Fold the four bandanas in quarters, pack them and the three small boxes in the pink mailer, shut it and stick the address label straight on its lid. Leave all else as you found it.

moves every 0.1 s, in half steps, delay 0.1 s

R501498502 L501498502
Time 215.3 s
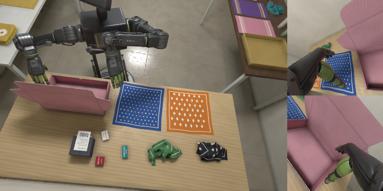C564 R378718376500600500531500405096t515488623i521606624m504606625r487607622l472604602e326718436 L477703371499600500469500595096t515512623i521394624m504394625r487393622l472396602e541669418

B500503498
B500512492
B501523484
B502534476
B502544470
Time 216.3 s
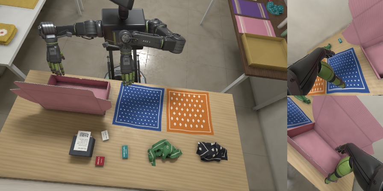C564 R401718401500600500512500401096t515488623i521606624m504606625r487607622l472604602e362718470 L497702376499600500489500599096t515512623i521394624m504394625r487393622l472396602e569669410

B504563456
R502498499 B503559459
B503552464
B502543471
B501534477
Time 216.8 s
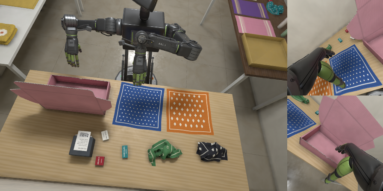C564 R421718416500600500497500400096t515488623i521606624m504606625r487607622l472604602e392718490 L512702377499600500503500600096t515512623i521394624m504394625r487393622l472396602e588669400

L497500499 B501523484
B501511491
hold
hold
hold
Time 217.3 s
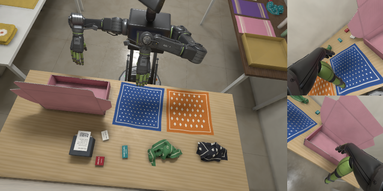C564 R424718418501600500494500400096t515488623i521606624m504606625r487607622l472604602e399718493 L514703377499600500506500600096t515512623i521394624m504394625r487393622l472396602e591669397

hold
hold
R525496488t500506501i500494501m500493500r500493500l500495503 L514500497t500494501i500506501m500507500r500507500l500505503
R543498474t500512501i500488501m500488500r500488500l500491505 L518500492t500489501i500512501m500512500r500512500l500509505
R561500462t500512501i500486501m500488500r500488500l501491504 L526504485t500488501i500514501m500512500r500512500l500509504
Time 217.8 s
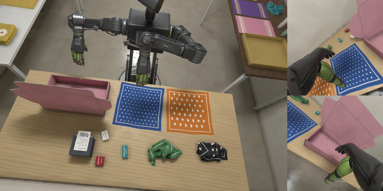C564 R429718416500600500494500400090t515494624i521599626m504600625r488600622l472600605e397715491 L516703376499600500506500600090t515506624i521401626m504400625r488400622l472400605e593670397

R575500454t500512500i500489500m500488500r500488500l501490504 L534506483t500487500i500511500m500512500r500512500l501510504
R579500449t500512500i500489500m500488500r500488500l500492503 L539512483t500488500i500511500m500512500r500512500l501508503
R578502450498502501500t500512500i500489500m500488500r500488500l500490502 L540514482t500488500i500511500m500512500r500512500l500511502
R574504452t500505500i500499500m500499500r500495500l500494501 L538518481500502500500t500496500i500501500m500501500r500506500l500506501
R571504451t501514499i500494500m500497500r500496500l500494500 L538520481t501485499i500506500m500503500r500505500l500506500
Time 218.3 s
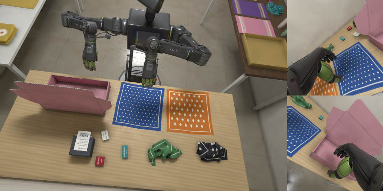C564 R449719402500600500493500400056t515511624i521582626m504583625r488582622l473585610e396696473 L526706371499600500507500600056t515489624i521418626m504417625r488418622l473416610e603674397

R566504450t500502500i500498500 L538524481t500498500i500502500
R564506451t501513499i500490499m500494499e522450424 L539526480t500487499i500510499m500506499r500502500
R562506452t499497500i500499500m500497500r500499500e528448427 L539526480t499504500i500501500m500503500
R559508454498500501500i500501500e533446436 L539528483i500499500
R553506455 L539530483
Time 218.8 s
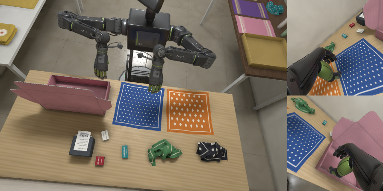C564 R466722388500600501493501400046t515517624i521578626m504580625r488580622l472582609e403679453 L536714365499600500507500600047t515483624i521422626m504420625r488420622l473419610e613681398

R550510454 L540532482
R547518453e542460444 L539538480
R545530454e543466446 L539548480
R543540453e546472447 L541558479
R540550453e545484445 L541566479
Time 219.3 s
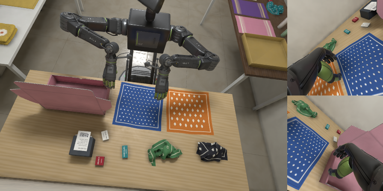C564 R479729375500600501493501400049t515515624i521579625m504580625r488580622l472582609e414670437 L547727359500600500507500600050t515486624i521421625m504420625r488420622l473419610e623690401

R537556455 L538572479
R533562456 L537576480e531536515
R523552467 L531562485
R515536478 L522540490
R506516490 L510518497
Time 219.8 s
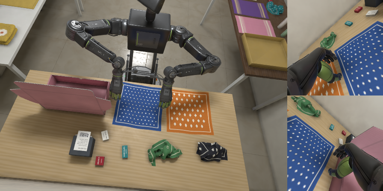C564 R486743365500600501493501400049t515515624i521579625m504580625r488580622l472582609e422671426 L555744354499600500507500600050t515486624i521421625m504420625r488420622l473419610e629697404

R500502500498500501500 L503504501
R499498503
hold
hold
hold
R499496503 L499496503
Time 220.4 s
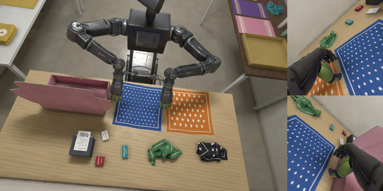C564 R487744364499600500493500400049t515515624i521579625m504580625r488580622l472582609e424672424 L556746353500600500507500600050t515486624i521421625m504420625r488420622l473419610e630699404

R499494503
hold
hold
hold
R504514503500502500500 L498512501500502500500
R507534501499504498500 L498528501500504500500
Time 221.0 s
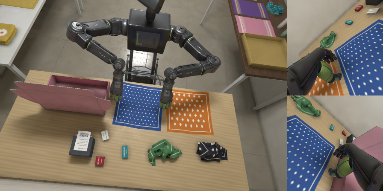C564 R486744364499600500493500400049t515515624i521579625m504580625r488580622l472582609e424672424 L556745354500600500507500600050t515486624i521421625m504420625r488420622l473419610e630699404

R510554501499504498500 L499546503500506500500
R510564501500506500500 L499556503499508498500
R505570502 L499564503
R501568502e520520475 L499566503500502500500e497528499
R498552501e520504482 L499552503
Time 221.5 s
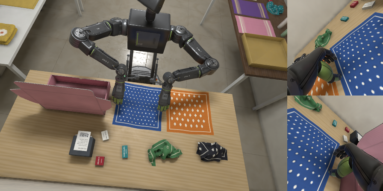C564 R489759364500600500488500401049t515515624i521579625m504580625r488580622l472582609e427678418 L555759353501600500512500599050t515486624i521421625m504420625r488420622l473419610e630706404

R499524503497500499500e511500491 L501534502
R497506504 L501518502
hold
hold
R501498502
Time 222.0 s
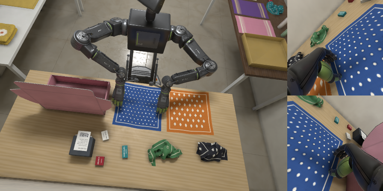C564 R488766364500600500488500401049t515515624i521579625m504580625r488580622l472582609e430679415 L555768353500600500512500599050t515486624i521421625m504420625r488420622l473419610e630709404

hold
R499500503 L499502503
R497502504 L499504503
R497502504 L501504502
L500504500
hold
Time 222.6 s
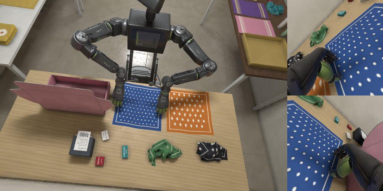C564 R488767364500600500488500401049t515515624i521579625m504580625r488580622l472582609e430679415 L556769353500600500512500599050t515486624i521421625m504420625r488420622l473419610e630710404

L499498503
R500498500
hold
R501496502
R503480505
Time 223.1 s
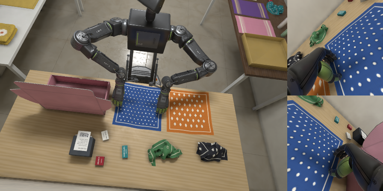C564 R488767364500600500488500401049t515515624i521579625m504580625r488580622l472582609e430679415 L555769354500600500512500599050t515486624i521421625m504420625r488420622l473419610e630710404

R506460510500498500500
R505438518500496500500
R504424520501496502500
R503422526503496501500
R503424530502496499500
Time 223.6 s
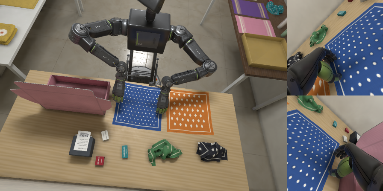C564 R489751368500600500491500400049t515515624i521579625m504580625r488580622l472582609e428669422 L555769354500600500512500599050t515486624i521421625m504420625r488420622l473419610e630710404

R501426534
R498428538
R497432543
R495434549
R493434554e477480549
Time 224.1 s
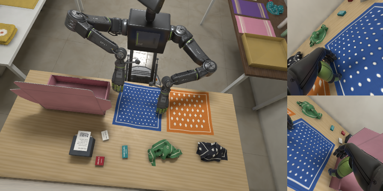C564 R489733378500600500492500400049t515515624i521579625m504580625r488580622l472582609e424661432 L555769354500600500512500599050t515486624i521421625m504420625r488420622l473419610e630710404

R492438555e476486548
R492452548
R495466532
R498484517
hold
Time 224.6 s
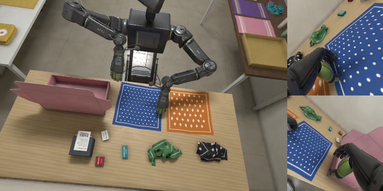C564 R487721389500600500492500400049t515515624i521579625m504580625r488580622l472582609e419656444 L555769354500600500512500599050t515486624i521421625m504420625r488420622l473419610e630710404

hold
hold
hold
R498496501
R493494499499502498500
R485492497497506499500
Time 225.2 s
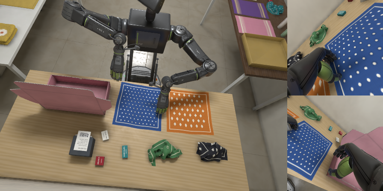C564 R486720389500600500492500400049t515515624i521579625m504580625r488580622l472582609e419657445 L555769354500600500512500599050t515486624i521421625m504420625r488420622l473419610e630710404

R475490496497508499500e492498518
R468488495497510499500e489498525
R460484495495514498500e486500528
R453482494495516498500e483502535
R446482493495518498500e480506538
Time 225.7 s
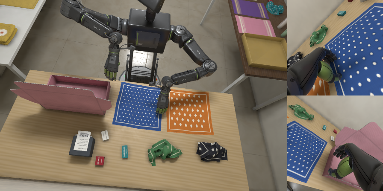C564 R476717387501600496481497402049t515515624i521579625m504580625r488580622l472582609e415657452 L555769354500600500512500599050t515486624i521421625m504420625r488420622l473419610e630710404

R438480496494520497500e479510544
R435480497494522494500e476512548
R432482501493522492500e475516550
R429484505492522490500e475522553
R429486508494524490500e473530550
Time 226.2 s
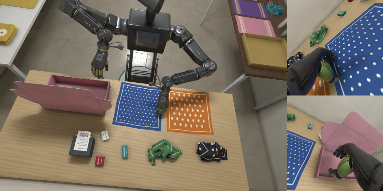C564 R458713386507599490461493408049t515515624i521579625m504580625r488580622l472582609e408662466 L555769354500600500512500599050t515486624i521421625m504420625r488420622l473419610e630710404

R430490509495524487500e474536549
R432496510494522485500e474542549
R438502512495520482500e474550544
R445510512497518481500e477556538
R455516509497516479500e478562530
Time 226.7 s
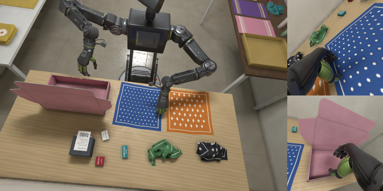C564 R441713388520596482443497418049t515515624i521579625m504580625r488580622l472582609e400675478 L555769354500600500512500599050t515486624i521421625m504420625r488420622l473419610e630710404

R466520505499512478500e479566521
R478526501499508478500e483570510
R492532498499506478500e486568503
R505532493500502479500e489564492
R517534490502498483500e490566478
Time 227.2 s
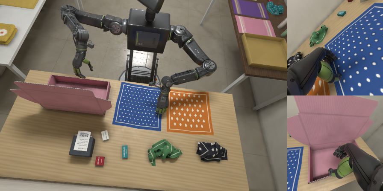C564 R437720387540589479438510422049t515515624i521579625m504580625r488580622l472582609e396695480 L555769354500600500512500599050t515486624i521421625m504420625r488420622l473419610e630710404

R530534488503494485500e496564468
R541532484504490486500e498558460 Le502500499
R552528483503488489500e502550451
R564520478502484492500e507542439
R571518479504482495500e510532432
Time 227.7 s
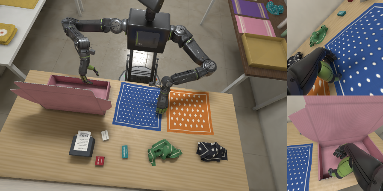C564 R449728382552584487448520417049t515515624i521579625m504580625r488580622l472582609e396710468 L555769354501600500512500599050t515486624i521421625m504420625r488420622l473419610e630710404

R573510480503480501500e512520431
R576506481502480503500e516510429
R575504483501478506500e518500430
R573500487499478510500e520492434
R569498492499480514500e521486436
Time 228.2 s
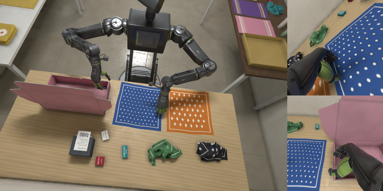C564 R469731377550587499465519408049t515515624i521579625m504580625r488580622l472582609e400712449 L555769353501600500512500599050t515486624i521421625m504420625r488420622l473419610e630710404

R565496494500480516500e526476435
R559496495498482517500e527468442
R551494497497482520500e525460450
R545494498496484521500e527458453 Le500500500
R538494499496486521500e528458459
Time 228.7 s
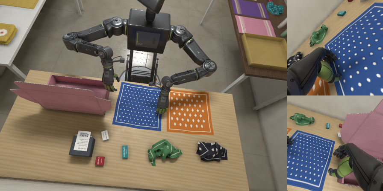C564 R482731376535594505477513404049t515515624i521579625m504580625r488580622l472582609e406705436 L555769353500600500512500599050t515486624i521421625m504420625r488420622l473419610e630710404

R532496500497488523500e526456465
R524492498496490521500e528458468
R518492499496492521500e523460476
R513494499495494519500e522462481
R509494500495494516500e520464487
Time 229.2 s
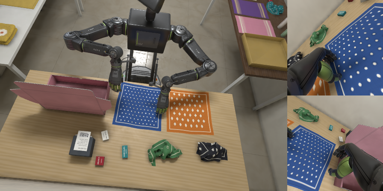C564 R489730375513599503485505401049t515515624i521579625m504580625r488580622l472582609e414691426 L555769353500600500512500599050t515486624i521421625m504420625r488420622l473419610e630710404

R506492499497496515500e518468488
R504494500496496514500e517472490
R503496501497498511500
R503496501498498508500
R500496500498500505500e505490497
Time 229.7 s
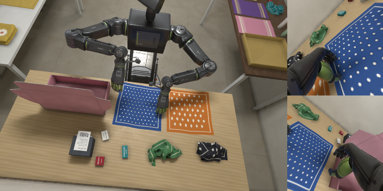C564 R489729374501600500488501401049t515515624i521579625m504580625r488580622l472582609e418685423 L555769354500600500512500599050t515486624i521421625m504420625r488420622l473419610e630710404

R498496501499500503500e503490501
Re501494502
R501498502
hold
hold
R500516491
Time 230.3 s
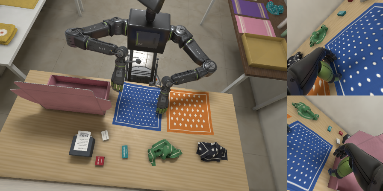C564 R489729374500600500488500401049t515515624i521579625m504580625r488580622l472582609e419683424 L555769354500600500512500599050t515486624i521421625m504420625r488420622l473419610e630710404

R498536480
R497556470
R498568467
R498576471
R497578479e507534487
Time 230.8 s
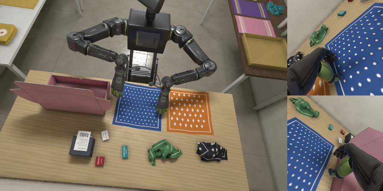C564 R489743367500600501488501401050t515515624i521579625m504580625r488580622l472582609e420692420 L555769353500600500512500599050t515486624i521421625m504420625r488420622l473419610e630710404

R498578488
R499576494
R499562498498500501500
R500540500
R501520502
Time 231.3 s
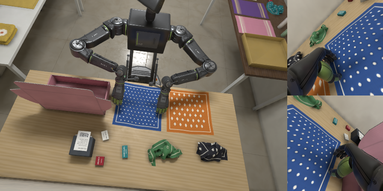C564 R488762364500600500488500401049t515515624i521579625m504580625r488580622l472582609e421701418 L555769353500600500512500599050t515486624i521421625m504420625r488420622l473419610e630710404

hold
hold
hold
R500516500
R499532498
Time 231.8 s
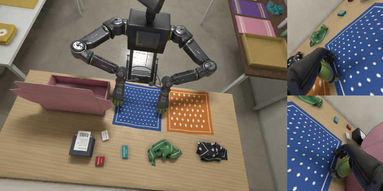C564 R489766364500600500488500401050t515515624i521579625m504580625r488580622l472582609e421702417 L555769354500600500512500599050t515486624i521421625m504420625r488420622l473419610e630710404

R499524498
hold
hold
hold
R501498502 L501500502
R501502502 L501502502
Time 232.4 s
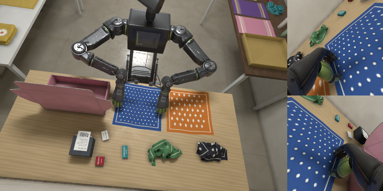C564 R489769363500600500488500401050t515515624i521579625m504580625r488580622l472582609e421704417 L555769354500600500512500599050t515486624i521421625m504420625r488420622l473419610e630710404

R501504502 L501504502
R499506503 L499506503
R499506503 L499508503
R499506503
hold
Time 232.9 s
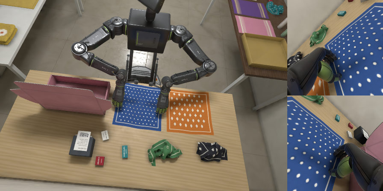C564 R489770363500600500488500401049t515515624i521579625m504580625r488580622l472582609e422705417 L555770353500600499512501599050t514486624i521421625m504421625r488420622l473419610e630711404

R499508503t501499501 L501506502
Lt501500500
R499506503 Li500499500
hold
Rt501498500 Li500498500
R499506503
Lt501499501m500498501
hold
L499508503
L499508503
Lt502499500i500501500
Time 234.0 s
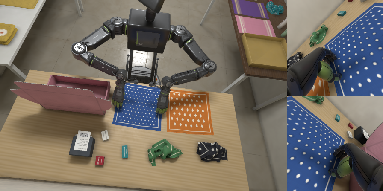C564 R489770363500600500488500401050t515514624i521579625m504579625r488580622l472582609e422705417 L555769353500600500512500599050t514486625i521420625m504421625r488420622l473419610e630711404

R499506503504498500500 L501506502504500500500
hold
R499506503503500501500 L500506504503500501500
Rt500501500 L500506504t499500499
hold
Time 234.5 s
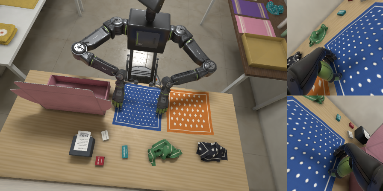C564 R489770363500600502489502401050t515514625i521579625m504579625r488580622l472582609e422704417 L555769353500600501512499599049t516485624i521420625m504421625r488420622l473419610e630711404

Lm500497501
hold
L500508504
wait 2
Rt500505500i500495500m500496500r500495500l500496500 Lt500495500i500505500m500504500r500505500l500503500
L502506503502500499500m500505500
R500506504500500500500m500495500r500495500l500496500 Li500505500r500505500l500503500
Rt500505500i500495500m500495500r500495500l500496500 L500506504t500497500i500505500m500505500r500505500l500504500
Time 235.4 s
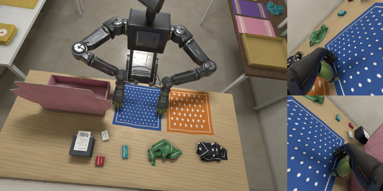C564 R489770363500600501489501401044t515517625i521576625m504575625r488576622l472578609e422705417 L555770353500600500512500599042t515481624i521423625m504425625r488425622l473421610e630711404

Ri500495500m500496500r500495500l500496500 Lt500497500i500505500m500505500r500505500
Rt500504500i500495500m500496500r500495500l500496500 Li500505500r500505500l500503500
Rt500505500i500495500m500495500r500495500l500496500 Lt500497500i500505500m500505500r500505500l500504500
Rt500505500i500494500r500495500l500495500 Lt500497500i500505500m500504500r500505500l500504500
Rt500505500i500494500m500496500r500495500l500495500 Li500505500m500505500r500505500l500504500
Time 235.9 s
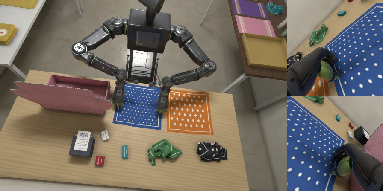C564 R489770363500600501489501401034t515521625i521572626m504569625r488568622l472572609e422705417 L555769353500600500512500599033t515478624i521428625m504431625r488432622l473427610e630711404

Rt500506500i500494500m500495501r500495500l500495500 Lt499497500i500505500m500505500r500505500l500504500
Rt500506500i500494500r500495500l500494500 Lt499497500i500505500m500505500r500505500l500505500
R499506503t500507500i500493500m500495500r500495500l500494500 Lt500497500i500505500m500505500r500505500l500505500
Rt500507500i500493500m500494500r500495500l501494500 Lt500497500i500505500m500505500r500505500l500506500
Rt500507499i500493499m500494499r500494500l501494500 Lt500496500i500505500m500505500r500505500l500506500
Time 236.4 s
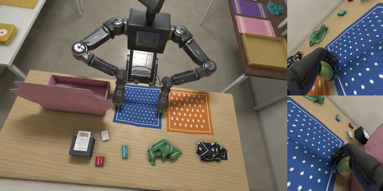C564 R489770363500600501489501401020t515528625i521564626m504562626r488561622l472563609e422705417 L555769353500600500512500599022t515474624i521435625m504439625r488440622l472434610e630711404

R497506504t500507499i500492499m500494499r500494500l500494500 Li500505500m500505500r500505500l500506500
Rt500507500i500493500m500494500r500494500l500494500 L500508504t500496500i500505500m500505500r500505500l500506500
Rr500494500l500494500 Lt500496500i500505500m500505500r500505500l500506500
Rt500505500i500494500m500496501r500494500l500494500 Lt500496500i500505500m500505500r500505500l500506500
Rt500507500i500492499m500495500r500494500l500494500 Lt500496500i500505500m500505500r500506500l500506500
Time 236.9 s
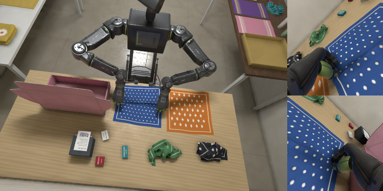C564 R489770363500600501489501401003t515536625i521555626m504553626r488551622l472553610e422705417 L555770353500600500512500599007t515468624i521443625m504447625r488448622l472444610e630711404

Rt500508499i500492498m500494499 Lt500496500i500505500m500505500l500506500
Rt500507499i500495498m500497499 L503506505t500495500i500505500m500505500l500505499
R499506503t502516494i499490496m500495497 Lt500495500i500505500
Rt504528488i498484493m501492496 L502508503500500500500t500495500i500505499
Rt506537482i497480491m501490495 Lt500495500
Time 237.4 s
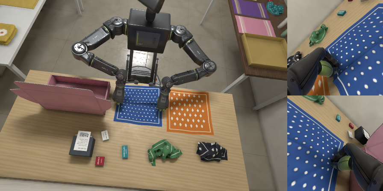C564 R489770363500600501489501401000t513538625i521549625m504549626r488547622l472549610e422704417 L555770353500600501512499599000t515463625i521450625m504453625r488453622l472451609e630711404

Lt500494500
Lt500493500
Lt500492499
Rm502489494 Li500501500
Lt501483493i499508497m501504498
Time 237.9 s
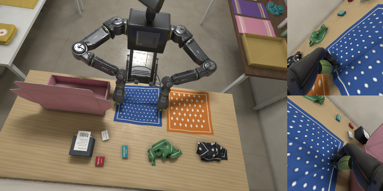C564 R489770363500600501489501401000t514539625i522548625m503549626r488547622l472549610e422705417 L555769354500600501512500599000t515460626i521450626m504453626r488453622l472451609e630711404

Lt503472487i498515494m501507496
Rt506536482 Lt504466482i498520491m501509495
hold
hold
hold
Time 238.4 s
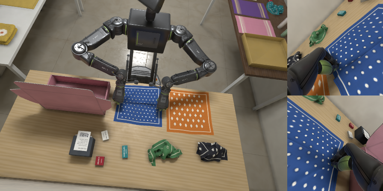C564 R489770363500600501489501401000t513539625i522548625m503549626r488547622l472549610e422705417 L555770353500600500512500599000t515455624i521449626m505454625r488453622l472451609e630711404

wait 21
Ri497482491m502490495r500501500 Lt504470484i498518492
Rt503520492i499496498m501503500r499511503l496511502 Lt502485494i500505498m499496500r498488503l497490503
Rt501483502i500528504m500530504r497533505l494532502 L500506504t500523504i502473504m499465505r497463505l495468503
Rt502453500i501547501m499550501r498552501l498547496 Lt500543503i502454502m499448503r498452502l499453496
Rt502444498i500553497m501547500r501546497l503541492 Lt499552499i499447497m500446499r500460498l503459491
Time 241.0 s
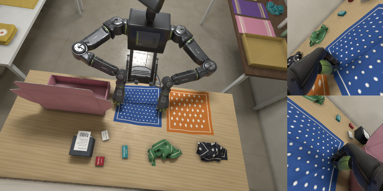C564 R489769363500600501489501401031t514525627i522571629m502572628r485578627l466579612e422704417 L555769354499600500512500599028t515473628i523429629m504430628r485420627l467421612e630711404

Rt501462496i498543492m503537497 L500510500t500539496i497458492m500457495r503478496l503479493
Ri498517495m505528493r502511496l504509496 L500508500i497479494m500469493r503488496l503489494
Rt500497499i499502499m504521493l502506497 Li499494498m500481494r502493497
Ri500496502 Li501502501m500491496
Rm500500501l500502499 L500500504t501502499m500507502
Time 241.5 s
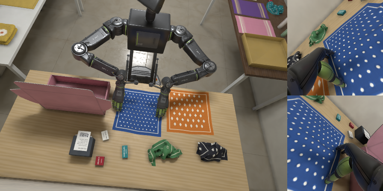C564 R489771363500600501489501401096t515487623i521608623m507619620r487606621l472603603e422705417 L555770353500600501512499599096t515511623i521392623m504380620r488394621l473399604e630711404

R500500504i501497501m498490504 L500502504i501503501m500512505r500499500
R499502503m497488505 Lt500501500m500511505
L499504503i500503501m500507503
R499504503i500498501m499493502 Lm500507502
R499506503i499500500m499493502 Li499500500m500508502
